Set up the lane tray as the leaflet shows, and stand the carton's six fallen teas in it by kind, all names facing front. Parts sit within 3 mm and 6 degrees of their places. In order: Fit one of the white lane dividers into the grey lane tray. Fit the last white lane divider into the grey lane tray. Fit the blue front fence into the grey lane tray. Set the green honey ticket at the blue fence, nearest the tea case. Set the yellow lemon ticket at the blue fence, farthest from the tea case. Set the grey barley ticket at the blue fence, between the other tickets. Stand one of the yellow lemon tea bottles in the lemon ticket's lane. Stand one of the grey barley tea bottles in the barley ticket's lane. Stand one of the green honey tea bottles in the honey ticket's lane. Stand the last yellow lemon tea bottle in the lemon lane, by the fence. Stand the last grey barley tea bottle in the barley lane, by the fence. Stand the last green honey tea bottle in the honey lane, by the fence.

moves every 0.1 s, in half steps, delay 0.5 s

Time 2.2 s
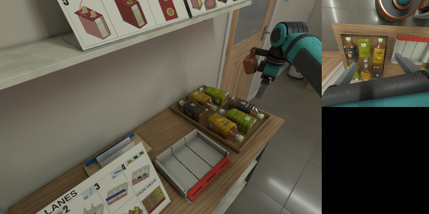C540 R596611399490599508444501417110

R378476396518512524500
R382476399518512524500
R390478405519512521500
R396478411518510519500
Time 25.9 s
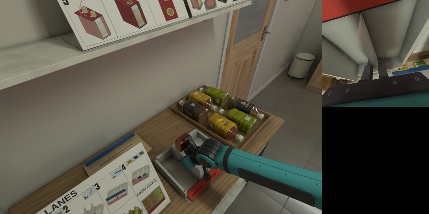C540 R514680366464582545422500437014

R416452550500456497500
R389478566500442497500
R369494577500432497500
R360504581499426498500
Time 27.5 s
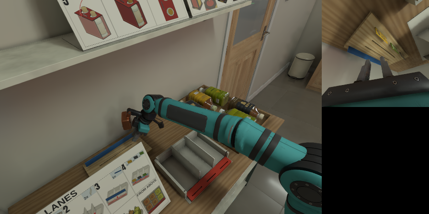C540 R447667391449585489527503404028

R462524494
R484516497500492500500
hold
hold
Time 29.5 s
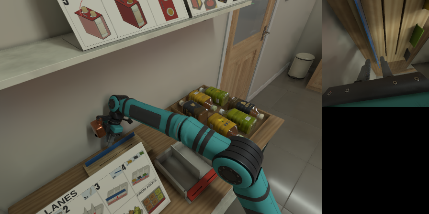C540 R419675389460586468566504425028

R501530499
hold
R501506499
hold
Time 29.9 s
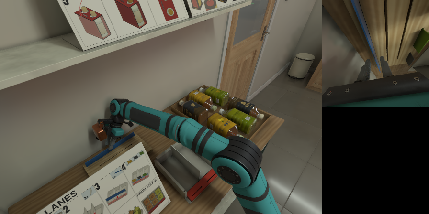C540 R418682389460586468566503425028

R501498499500500500472
hold
hold
hold
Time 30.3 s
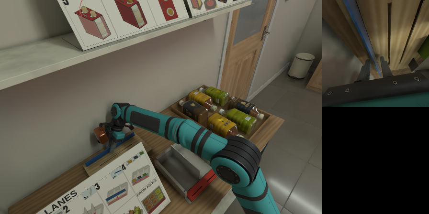C540 R418686389460586468566504425028

hold
hold
hold
hold
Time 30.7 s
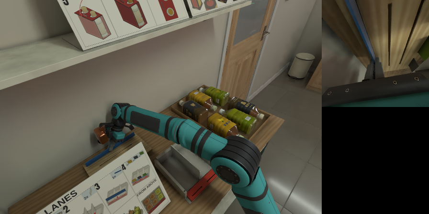C540 R418686389460586468566503425002

hold
R501496499
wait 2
R501490499
R503480497
R503456497
R505434497
R518410495
R536396492
R570398490500502500500
R603412487
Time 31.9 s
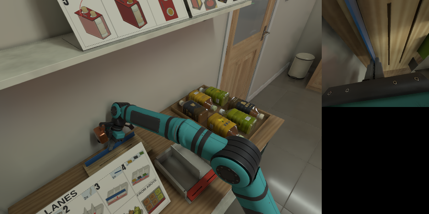C540 R419684389460586468566503425002

R634434482
R653452480
R665470482500502497500
R670482481
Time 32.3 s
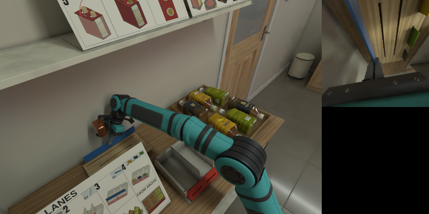C540 R423669389460586468566504425002

R670492481
R671496479500502497500
R668498470
R666498460500502494500
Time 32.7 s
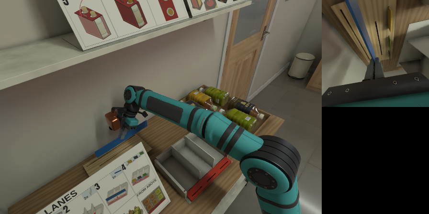C540 R446660386459585468566504425002

R661498443
R656498427
R652500416
R648500410500502497500
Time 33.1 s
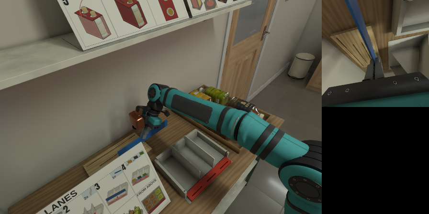C540 R474659383459586469565503424002

R648502407
R645506407
R642512409
R634520415498500496500
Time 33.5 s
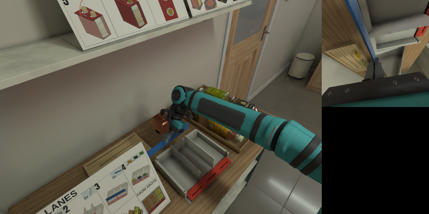C540 R499659373460586469564502423002

R610532432
R583542452498502496500
R547548477
R521546494
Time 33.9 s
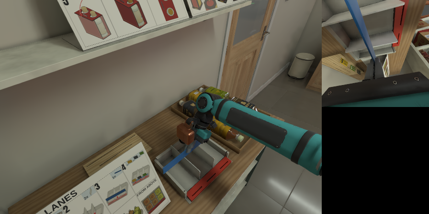C540 R523660359460586469563502422002

R506536502
R500524503
hold
hold
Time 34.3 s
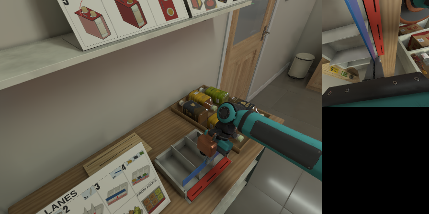C540 R538666349461587469563500422002

hold
hold
R500502503
R500506503
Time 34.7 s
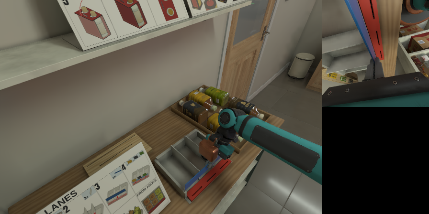C540 R538671350461587469562500422002

R500510503
R500510503
R499508502
R498506503
R496504499
R495506496
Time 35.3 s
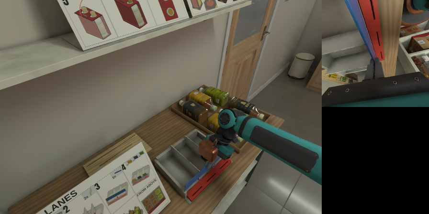C540 R538672350461587469562500422002

R497506495
R498506496
R501504496
R501504496
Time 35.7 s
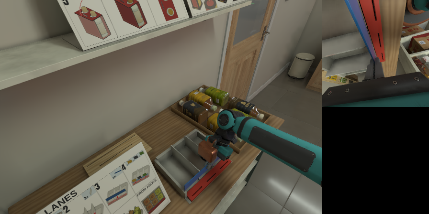C540 R538674351461587469562500422002

R503508497
R503514497
R503526500499500502500
R503536500497500503500
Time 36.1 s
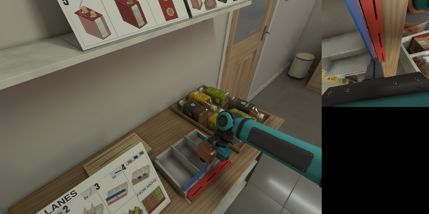C540 R537675351461587469563500422002

R503542500
R503540500
R501534498
R501524498
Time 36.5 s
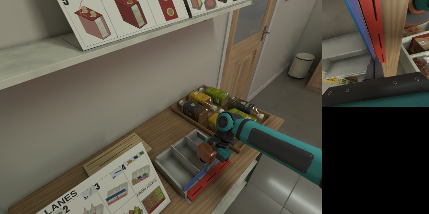C540 R537677350461587469563500422002

R501514498
hold
hold
R501502498500500500512
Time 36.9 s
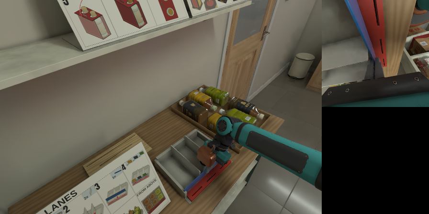C540 R538684351460586468563500422002

hold
hold
hold
R501496498
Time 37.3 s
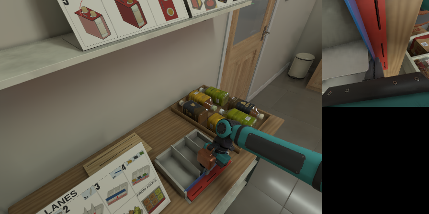C540 R538686351460586468563500422002

R501486498
R501472498
R497444500
R490420502500500500504
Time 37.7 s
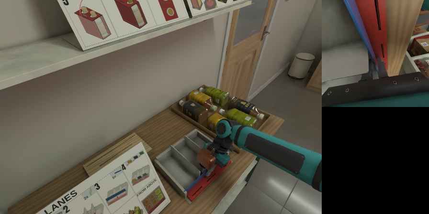C540 R538687351460586468563500422014

R471400510
R449392518500500500506
R418392532500498500500
R392396542499498502504
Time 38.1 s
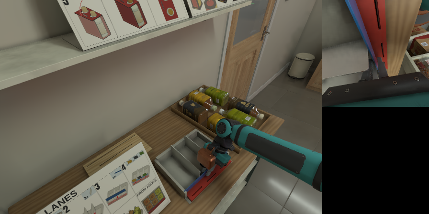C540 R538684351460586468563500422014

R371412548
R359428553500498503500
R349452555
R341472558500498503500
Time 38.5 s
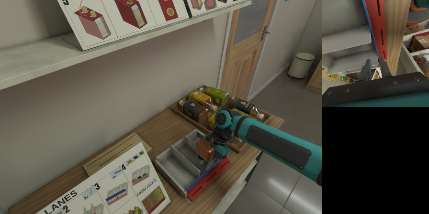C540 R532669353460586468563500422024

R337488559499498502500
R335496561
R336502553502498501500
R337508541502498501500
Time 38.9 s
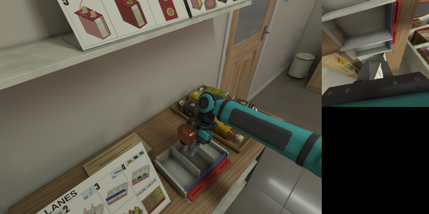C540 R512655361461586467564500423028

R340524516500498503500
R346542492500498503500
R356562471500498503500
R368574457
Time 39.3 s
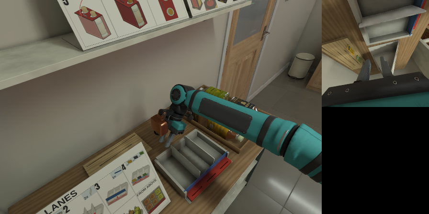C540 R486653371461586467564499424028

R392578459
R418574466
R452556479
R478540489
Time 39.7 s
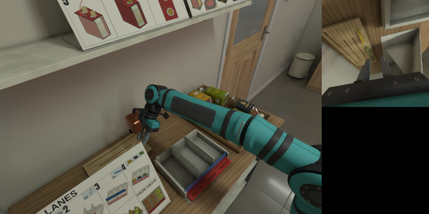C540 R460657374462586466566500425028

R494520495
R500508497
R500502497500498500500
hold
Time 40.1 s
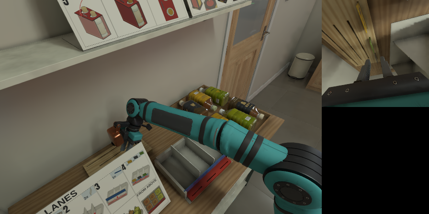C540 R443669368462586466566500425028

R501498498
hold
R501500499
R501506499
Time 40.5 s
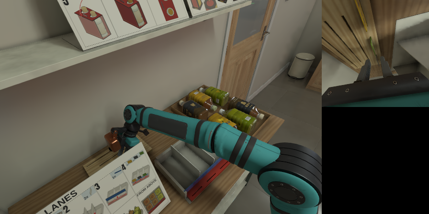C540 R441673367461586466566500425028

R501518499
R501534499
R501546499
R500552500
R500548500
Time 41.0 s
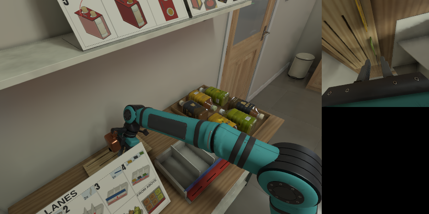C540 R441674367462586466567500425028

R501538499
R501524499
hold
hold
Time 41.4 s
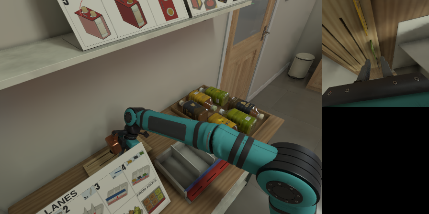C540 R441680367462586466567500425028

hold
R501498499500500500472
hold
hold
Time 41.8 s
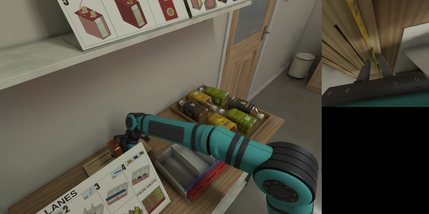C540 R441686367462586466567500425028

hold
hold
hold
hold
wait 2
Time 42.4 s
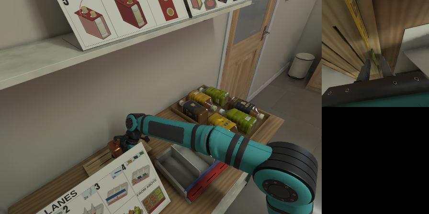C540 R441686367462586466567500425010

hold
R501490499
R501480499
R501456499
R503432500
R514408505
R533396511
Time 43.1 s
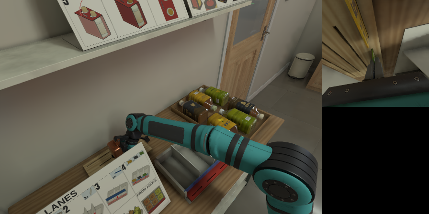C540 R441686367462586466567500425002

R567400525
R598414537
R629436548
R647454548
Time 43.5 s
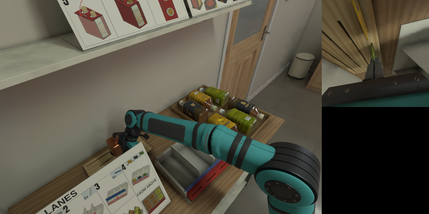C540 R442677367462586466567500425002

R658472536
R663484519
R665492495
R669496476503500497500
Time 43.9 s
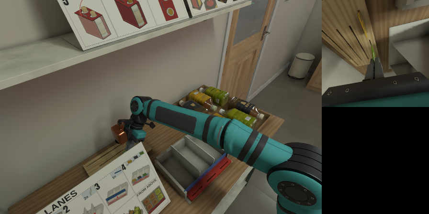C540 R455663372461586466566500425002

R671498465504502496500
R672500460505502494500
R673502458505504491500
R673502457505504491500
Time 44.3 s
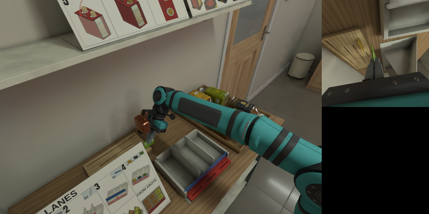C540 R481659377461585466566500425002

R673500456505502491500
R671500457505502491500
R670502458505502491500
R665508459505504491500
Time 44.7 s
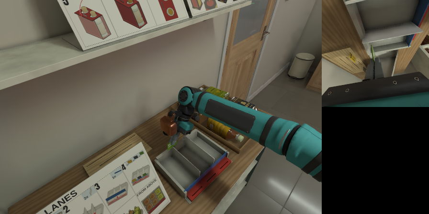C540 R508659372462587468565501424002

R654524462506502492500
R635546469505502494500
R599572480
R564588491502502494500
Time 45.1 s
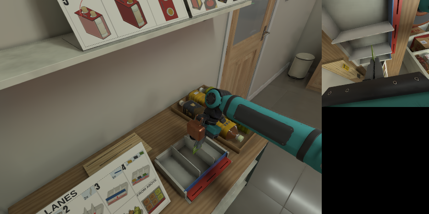C540 R536659365465589471564500423002

R532584502
R512570507
R502546507
R499528504
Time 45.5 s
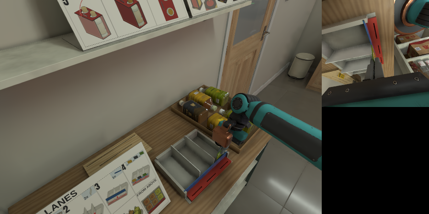C540 R558665360467591474563501422002

hold
hold
hold
hold
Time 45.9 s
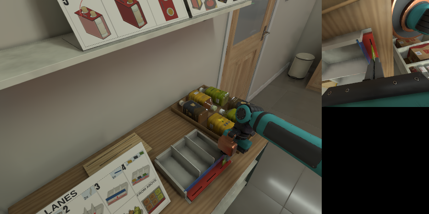C540 R562678361468591475562500422002

R500502500
R500506500
R500510500
R500510500
R500508500
R501508498
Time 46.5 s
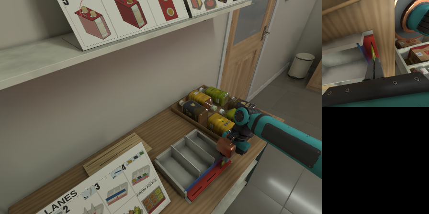C540 R562680361469592475562500422002

R500508497
R498506496
R498506496496500505500
R501506498494500508500
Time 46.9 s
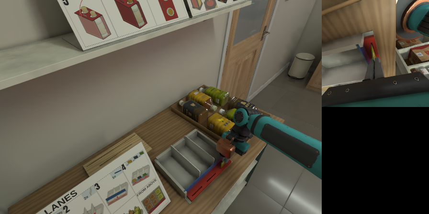C540 R562681362469592475562500422002

R503506500491500511500
R504508501490500512500
R504510501490500512500
R504512501491500511500
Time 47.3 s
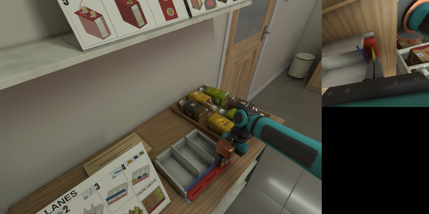C540 R561683361468591475562500422002

R503512500
R503510500
hold
hold
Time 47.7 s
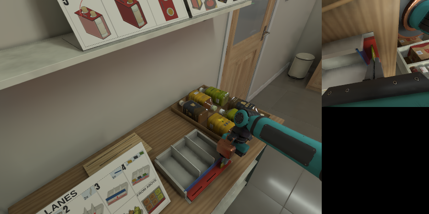C540 R562684362463588470562500422002

hold
R501502498500500500513
hold
hold
